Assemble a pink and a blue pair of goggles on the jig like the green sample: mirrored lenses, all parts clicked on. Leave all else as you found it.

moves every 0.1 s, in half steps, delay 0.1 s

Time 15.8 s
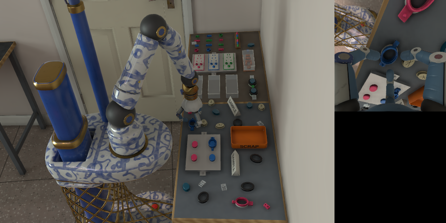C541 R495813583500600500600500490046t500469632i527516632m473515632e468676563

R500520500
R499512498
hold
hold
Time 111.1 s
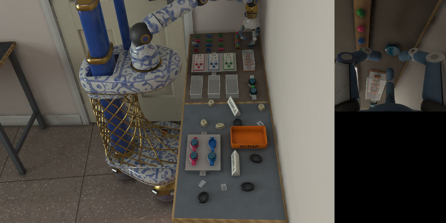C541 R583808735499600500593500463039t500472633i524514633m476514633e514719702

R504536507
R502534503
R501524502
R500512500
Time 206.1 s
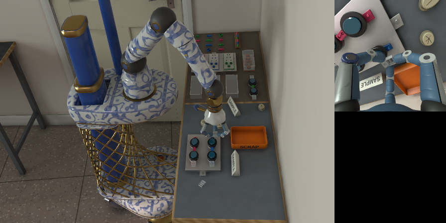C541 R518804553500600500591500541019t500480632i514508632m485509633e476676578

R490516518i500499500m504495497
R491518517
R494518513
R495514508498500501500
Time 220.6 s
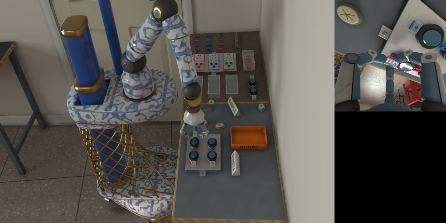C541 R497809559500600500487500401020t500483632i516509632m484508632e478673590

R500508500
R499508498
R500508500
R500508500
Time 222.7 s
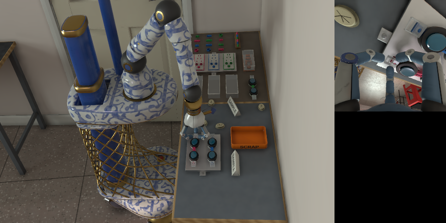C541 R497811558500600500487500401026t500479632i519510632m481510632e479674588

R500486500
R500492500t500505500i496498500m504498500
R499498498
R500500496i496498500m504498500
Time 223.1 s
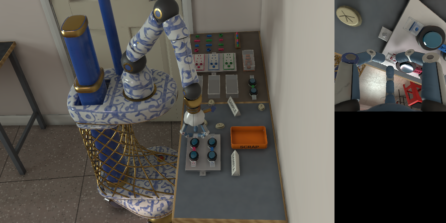C541 R497809558500600500487500401020t500483632i516509633m484509632e478673590

R500500496t500503501i496498500m504498500
R500500496t500503501i496498500m504498500
R500502496t500503500i496498500m504498500
R500502496t500504500i496497500m504498500
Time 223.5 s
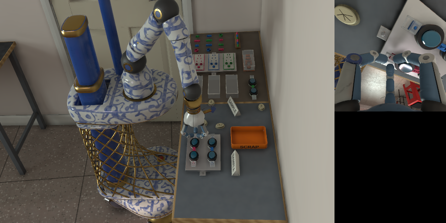C541 R497809557500600500487500401012t500486633i512507633m488507632e479673589

R500500496t500504500i496497500m504498500
R500500496t500504500i496497500m504498500
R500500496t500505500i495498500m504498500
R500504496t500505500i495498500m504498500
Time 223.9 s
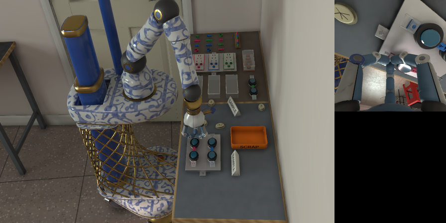C541 R497809556500600500487500401001t500491633i507504633m492504633e479674588

R501510497t500503500i498499500m502499500
R500512500t500503498i496498497m504498497
R500518500t500507494i490494492m510494492
R500522500t500512491i484491487m516491487
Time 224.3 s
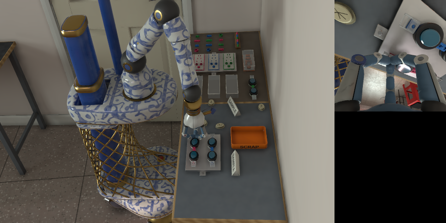C541 R497810556500600499487499401000t500493632i507503632m493504632e479674587

R500522500t500513491i482490485m518490485
R500520500
R500520500i483491487m516491487
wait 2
R500510500t500511494i485492489m515492489
R500500500t500504497i492496495m507496495
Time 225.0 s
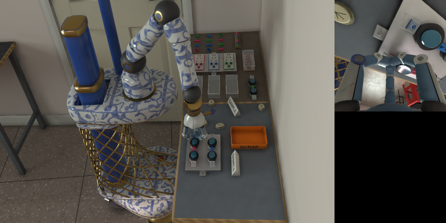C541 R497811556500600499487499401000t500494631i506503631m494503630e479675587

R500492500t500497500i502502500m498501500
R500482500t500494502i505504502m495503502
R500466500t500495501
R500450500
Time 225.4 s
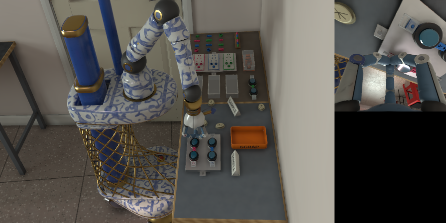C541 R497808556500600500487500401004t500489632i509505632m491505632e477672590

R506432494t500493500i507504500m493504500
R511418487t500488500i511506500m489507500
R513426483t500484500i514508500m486509500
R515440479t500488500i511507500m488507500
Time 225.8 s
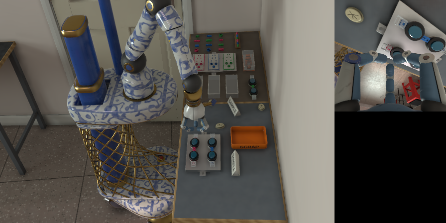C541 R498794555500600500487500401019t500482632i515509632m485508632e470667596

R517448478i507504500m493504500
R520446474
R527442463
R535438453
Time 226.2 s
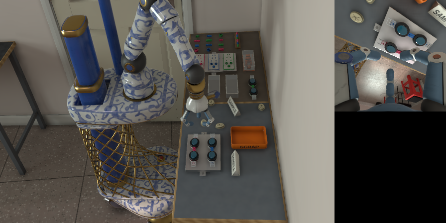C541 R502780549500600500487500401044t500470632i526515633m474515632e466664599

R534450456
R528468462
R517486478
hold
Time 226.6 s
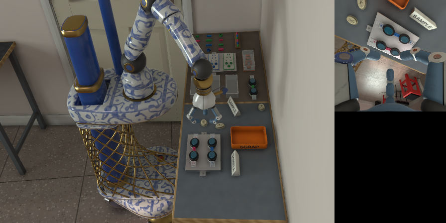C541 R509770540500600500487500401045t500470632i526515633m474515632e468666597

R500500500
hold
hold
hold
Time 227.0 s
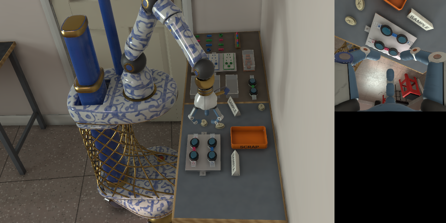C541 R509770540500600500487500401045t500470632i526515633m474515632e468666597

hold
hold
hold
hold
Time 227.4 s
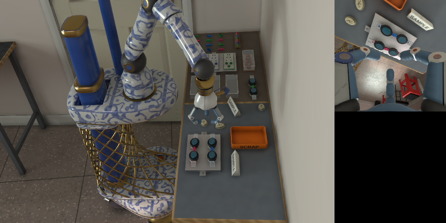C541 R509770540500600500487500401045t500470632i526515633m474515632e468666597

hold
hold
hold
hold
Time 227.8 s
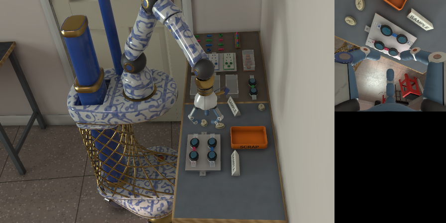C541 R509770540500600500487500401045t500470632i526515633m474515632e468666597

done
